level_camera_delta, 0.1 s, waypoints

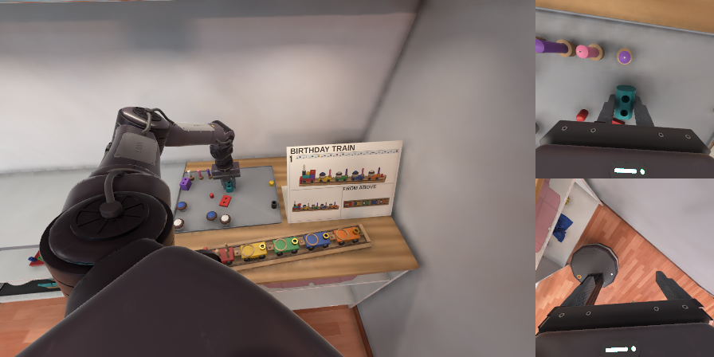R 408 448 -167, 0 100 0, 74 0 -67, 110. L -171 698 583, 0 100 0, 99 0 14, 31. Base. Head 42 48. Camera 720, 0 74 67, 100 0 0

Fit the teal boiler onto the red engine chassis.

R500500500500500500500 L500440460500521500469 B500500499 E497501
